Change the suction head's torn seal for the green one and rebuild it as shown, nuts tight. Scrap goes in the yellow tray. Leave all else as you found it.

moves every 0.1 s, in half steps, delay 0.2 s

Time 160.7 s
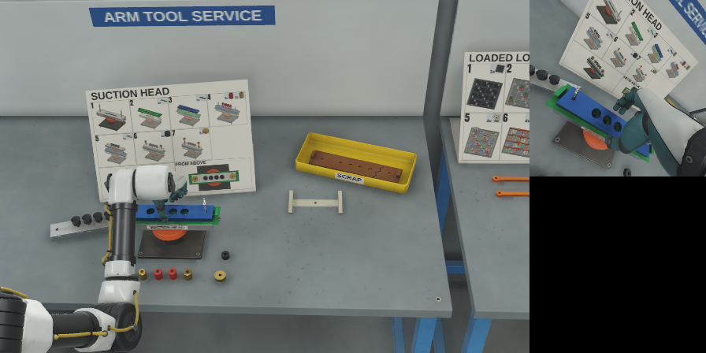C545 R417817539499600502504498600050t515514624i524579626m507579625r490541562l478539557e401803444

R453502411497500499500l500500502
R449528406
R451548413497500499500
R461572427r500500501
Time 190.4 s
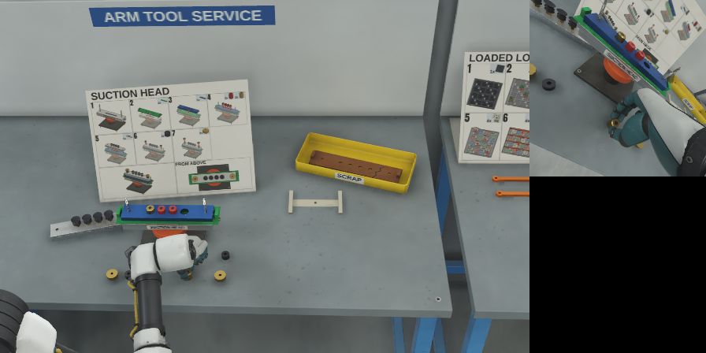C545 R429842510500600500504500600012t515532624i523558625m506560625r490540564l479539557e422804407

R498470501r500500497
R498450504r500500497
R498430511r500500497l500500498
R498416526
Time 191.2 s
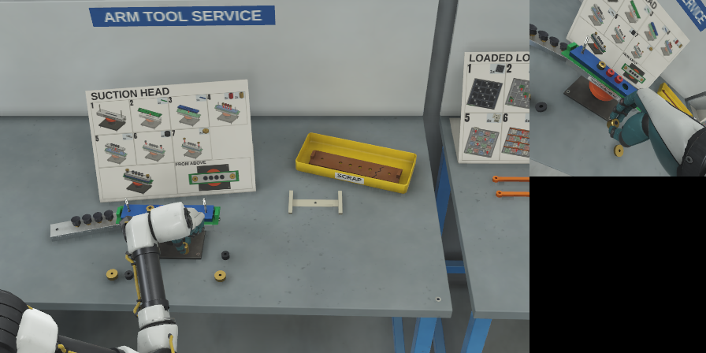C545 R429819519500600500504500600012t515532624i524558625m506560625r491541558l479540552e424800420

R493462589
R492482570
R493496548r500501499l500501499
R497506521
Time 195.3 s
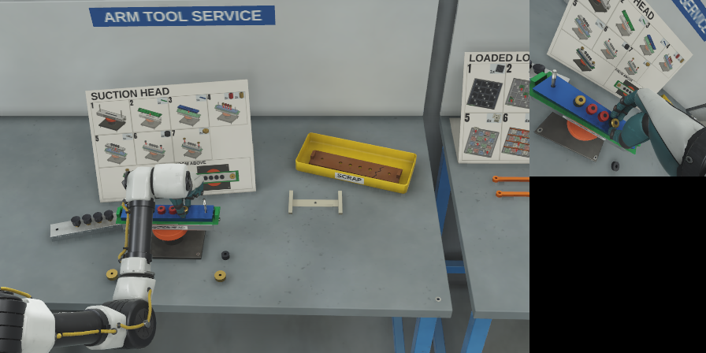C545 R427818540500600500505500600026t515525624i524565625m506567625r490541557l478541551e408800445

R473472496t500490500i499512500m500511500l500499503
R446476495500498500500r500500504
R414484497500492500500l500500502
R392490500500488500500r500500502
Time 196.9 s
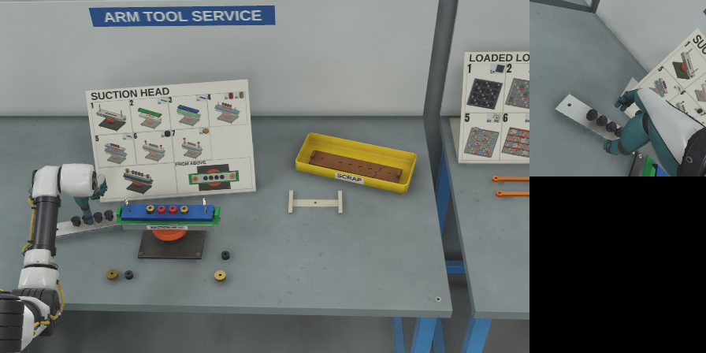C545 R365832552500600500478500598068t515506624i524588625m506588625r490540566l479539560e360802453

hold
hold
hold
R499516496t500506500i500495500m500495500
R499534496
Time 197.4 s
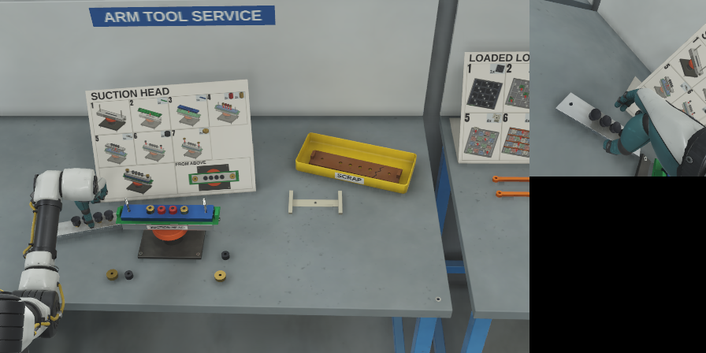C545 R365833553500600500478500598068t515506624i524588625m506588625r490540566l479539560e360802453

R499542496i500495500m500495500
R499534498t500505500i500495500m500495500
R499526498t500504500i500495500m500495500
R497518499t500504500i500495500m500495500
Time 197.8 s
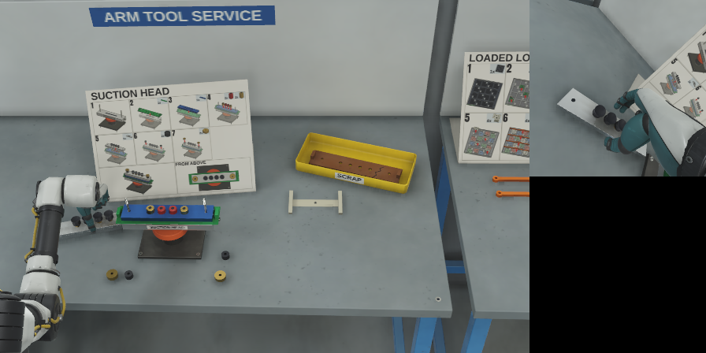C545 R365840552500600500478500598057t515511624i524583625m506583625r490540566l479539560e361803451

R497508499t500504500i500495500m500495500
Rt500504500i500495500m500495500
Rt500504500i500495500m500495500
Rt500504500i500495500m500495500
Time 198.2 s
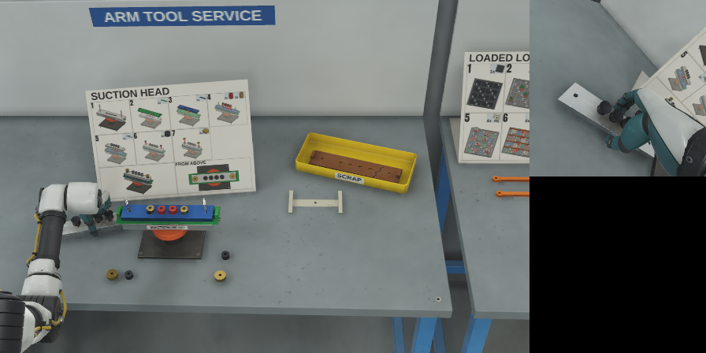C545 R365844552500600500478500598046t515516624i524577625m506577625r490540566l479539560e361804451

Rt500504500i499500500m500500499
Rt501507499i499496499m500496498l500500499
Rt502523494i499488497m499488496r500500497l500500498
Rt504537488i498480495m499480494l500500497
Rt504539485i498478494m499479492l501500497
R498496497t504540485i498477494m499478492r500500497
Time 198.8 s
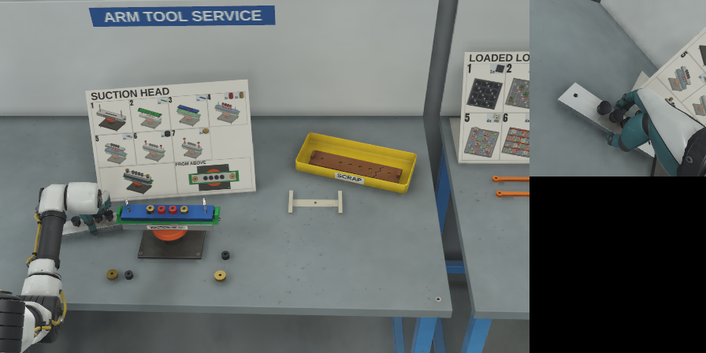C545 R365844552500600500478500598039t515520624i524574625m506574625r490540565l479539559e361804451

Rl501501497
R499494498r500500497
R499484498t504540484m500478492r500500497l500500498
R502470499l500500498
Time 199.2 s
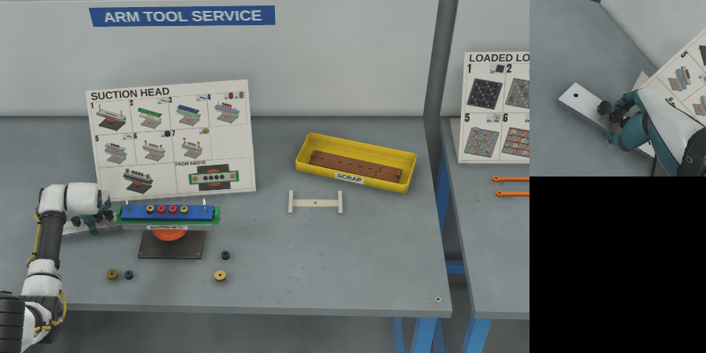C545 R365844552500600500478500598038t515521624i524573625m505573625r491540561l479540555e361804451

R509446503502502499500r499501497l500500498
R522426512502504499500
R543410517500508500500
R561408519500510500500m499479492r500501498l500501499
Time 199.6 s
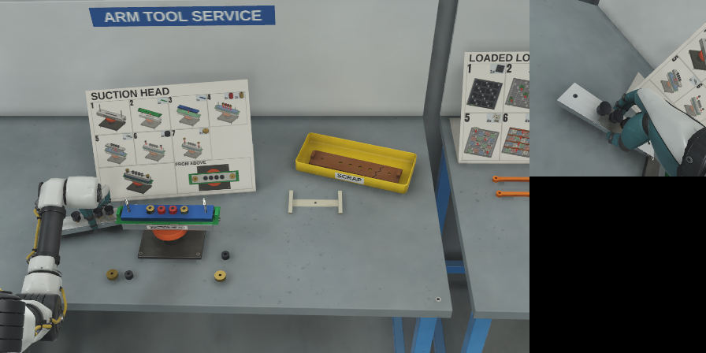C545 R367835553500600500480500598038t515521624i524573625m507573625r490541558l479540552e362802453

R573414516500512500500
R580420509500514500500
R585426498500514500500
R590430490500514500500r500502499l500501499
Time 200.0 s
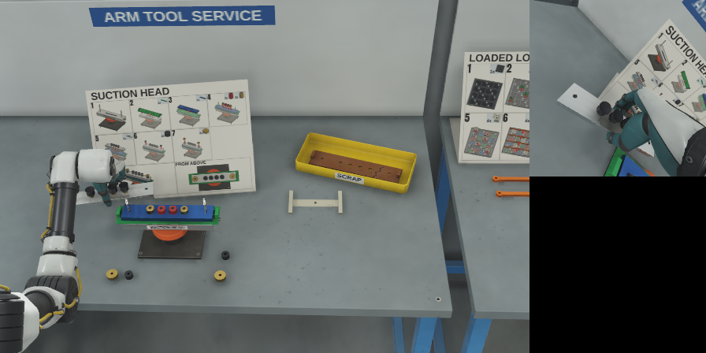C545 R383818557500600500488500599038t515521624i524573625m507573625r490542556l479541551e372797460

R591438475500514500500
R591444463500514500500
R587456446500512500500
R580466439500510500500
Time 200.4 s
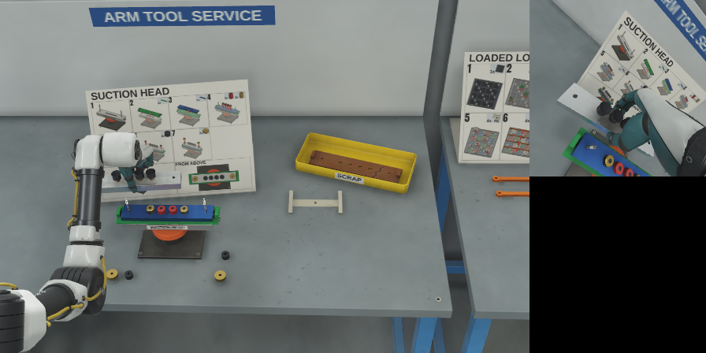C545 R402806553500600500499500600038t515521624i524573625m507573625r490543555l478542551e387795461

R560482443499508498500
R541494453
R517504472
R503504491
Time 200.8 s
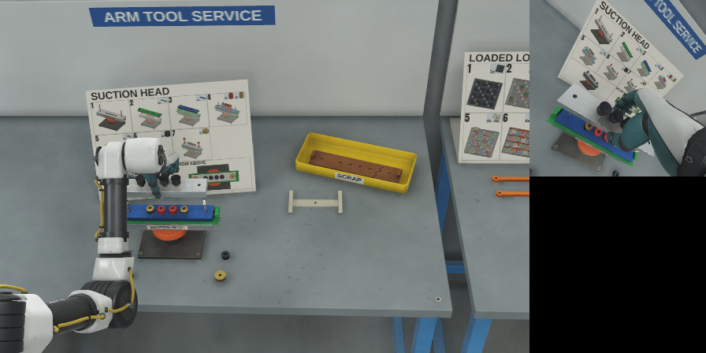C545 R416803541500600500504500600038t515521624i524573625m507573625r490543555l478542550e401798453

R497502499
hold
hold
hold
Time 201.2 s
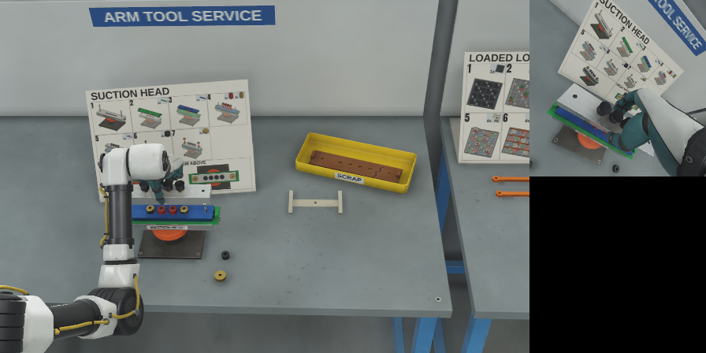C545 R417804541500600500504500600038t515521624i524573625m507573625r490543555l478542550e402798451

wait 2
R496498498500502500500
R496502498500504500500
R496504498
R497502499
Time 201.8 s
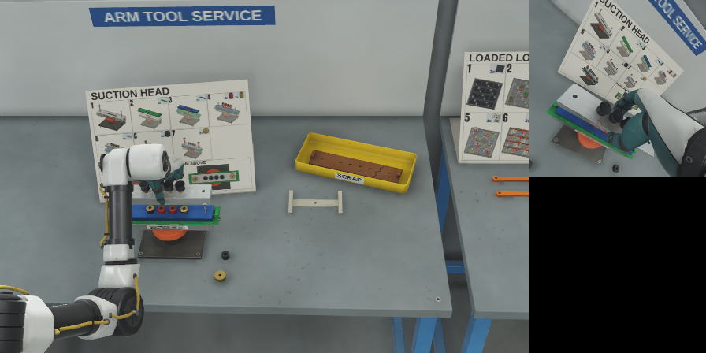C545 R417805540500600500505500600038t515521624i524573625m507573625r490543555l478542550e401799451

R497504499
R499506498
R498502497
hold
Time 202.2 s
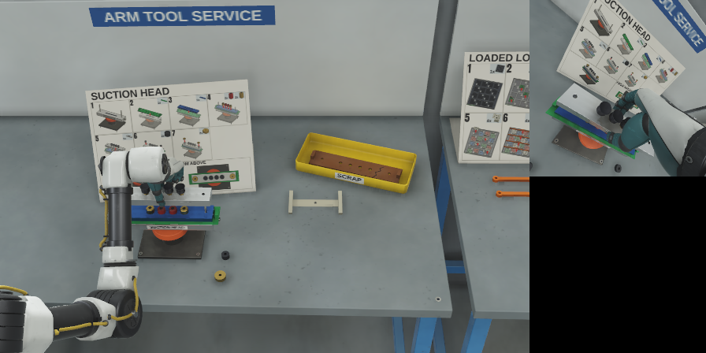C545 R417807541500600500506500600038t515521624i524573625m507573625r490543555l478542550e401800450

hold
R496514498
R496536498
R498542497
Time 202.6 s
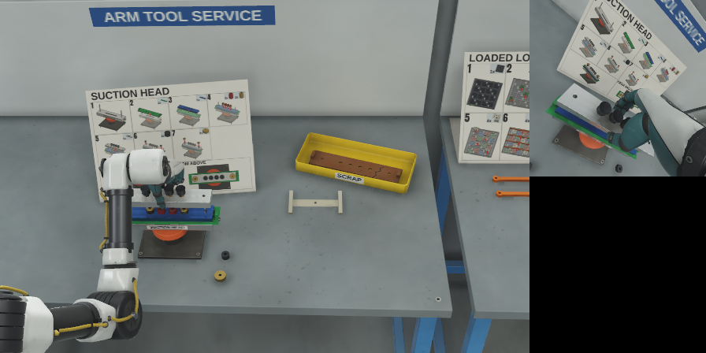C545 R417808540500600500506500600038t515521624i524573625m507573625r490543555l478542550e401800449

R499532498
R499516498t505541484m499479493
hold
R496494498
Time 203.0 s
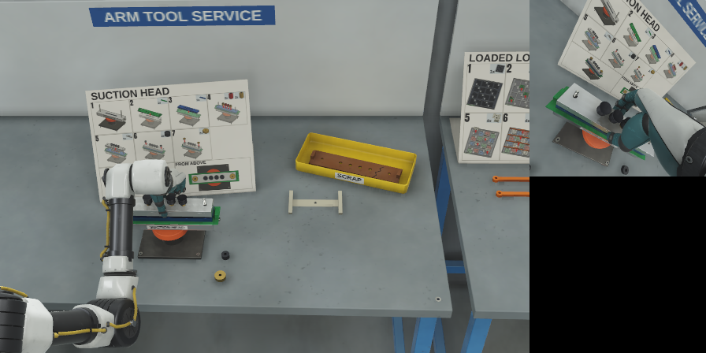C545 R417817540500600500506500600038t515521624i524573625m507573625r490543555l478542550e400803446

hold
hold
hold
R499498498t503522495i498489498m499489497
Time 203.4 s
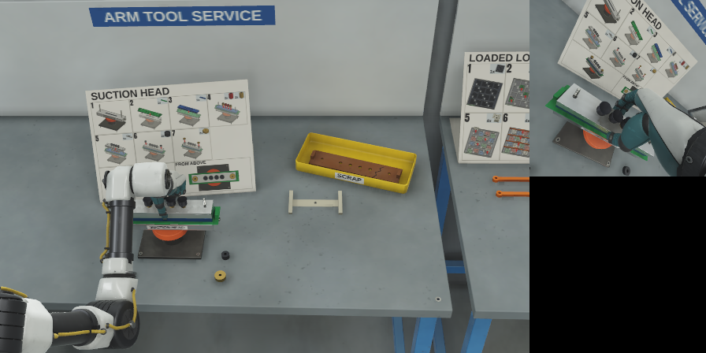C545 R417818541500600500506500600038t515520624i524573625m507573625r490543555l478542550e400803446

Rt500499500i500499500m500499500
Rt500498500i500502500m500502500
Rt500496500i500504500m500504500
Rt500493500i500508500m500508500r500499502l500499501
R498494497r500496504l501498505
R498484497t500497500i500502500m500502500r500499505l500499504
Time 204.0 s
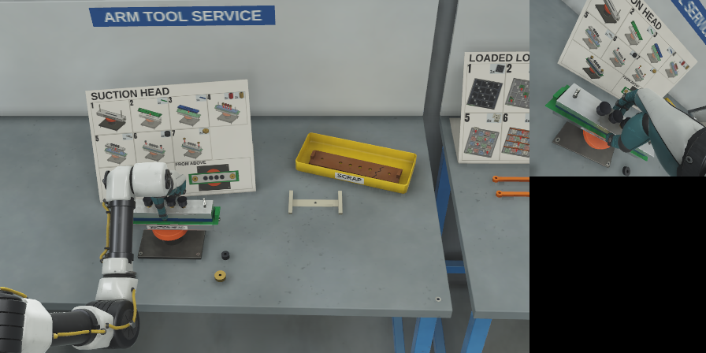C545 R417818540500600500506500600047t515516625i524577626m507578626r490543556l478541551e400803446

R496470498t500501500i500498500m500498500r500499503l501498504
R492444491500498500500r500500506l500499504
R483424482500494500500t500502500l501499504
R468434463500490500500l500501503
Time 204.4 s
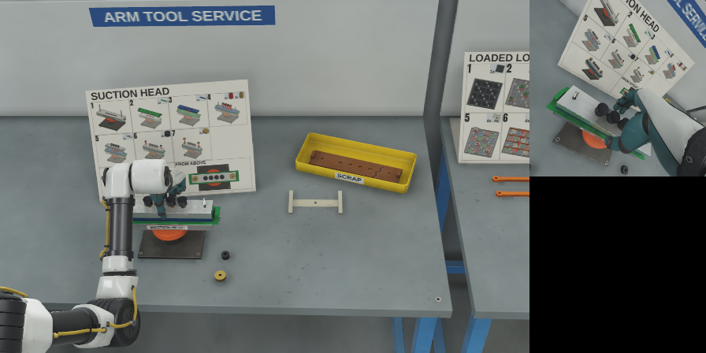C545 R417812540500600500505500600051t515513625i524579626m507579626r490541561l479539556e401801448

R452456443500486500500r500500502l500500502
R440492429500482500500l500500501
R435524425500480500500
R438550429498480501500
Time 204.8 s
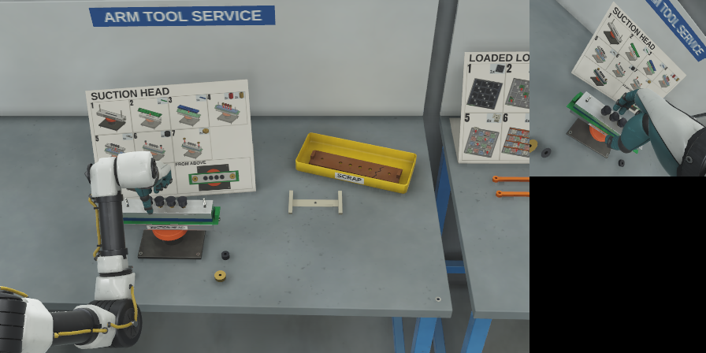C545 R408803529500600501496499600050t515514625i524579626m507579626r490540565l478539559e401804444

R445566436498480501500
R455582448498480501500
R462590458498480501500
R473596470500482500500
